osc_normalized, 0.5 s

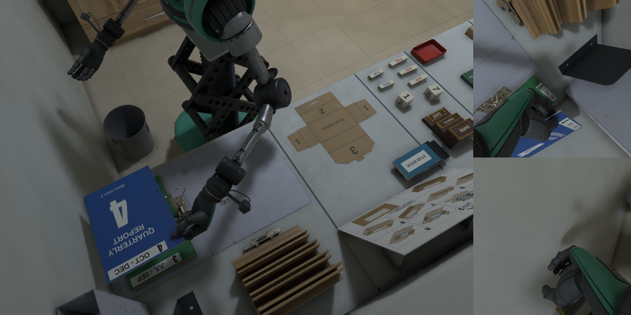R 478 -159 914, 71 65 25, 56 -33 -76, 30, tips 15 24 124, 21 70 125, 4 70 125, -12 70 121, -27 72 109. L 449 612 962, 100 2 9, -8 -21 97, 0, tips 16 -43 122, 21 -55 124, 5 -55 123, -12 -55 123, -27 -56 109. Base. Camera 406 918 1824, -22 -42 -88, -84 54 -5

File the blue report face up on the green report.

[0.000, 0.000, 0.000, 0.000, 0.000, 0.000, 0.36, 0.000, 0.000, 0.000, 0.000, 0.000, 0.000, 0.000, 0.000, 0.000, 0.000, 0.000, 0.000, 0.000, 0.000, 0.000, 0.079, 0.007, -0.381, -0.218, 0.003, -0.081, 1.00, 0.000, 0.000, 0.000, 0.000, 0.000, 0.000, 0.000, 0.000, 0.000, 0.000, 0.000, 0.000, 0.000, 0.000, 0.000, 0.000, 0.000, 0.000]
